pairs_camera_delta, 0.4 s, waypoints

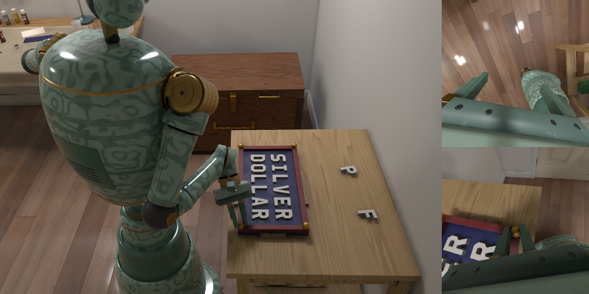R 61 237 1259, 25 97 7, -94 26 -23, 20. L -413 -176 1736, 5 76 65, 84 32 -43, 110. Base. Camera 1055, -5 -76 -65

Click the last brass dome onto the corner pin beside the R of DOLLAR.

R: position x=+3 y=+10 z=+6 rotation rx=+0.3 ry=-0.2 rz=+0.3 grip=-20 | L: position x=+1 y=+0 z=-1 rotation rx=+0.0 ry=+0.0 rz=+0.0 | base forward=-1 left=+0 turn_left=+0.0
